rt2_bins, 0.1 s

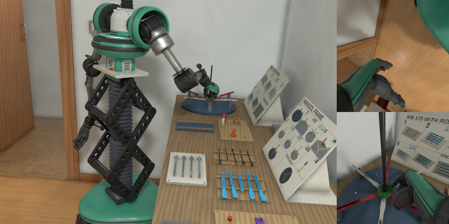R 534 -103 839, 21 46 -86, 90 -43 -1, 19, tips 15 23 125, 15 71 126, 6 43 74, -10 40 66, -21 39 60. L -164 356 488, -84 -16 -51, -37 -53 76, 96, tips 15 12 123, 21 -106 124, 4 -106 125, -13 -107 122, -28 -104 102. Base. Camera -861 -1580 1426, 56 76 -33, 81 -58 4

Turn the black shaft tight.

0 132 135 128 128 128 128 206 128 128 128 128 129 128 128 128 128 128 128 128 128 128 128 128 128 128 128 128 128 0 128 128 128 128 128 128 128 128 128 128 128 128 128 128 128 128 128 128
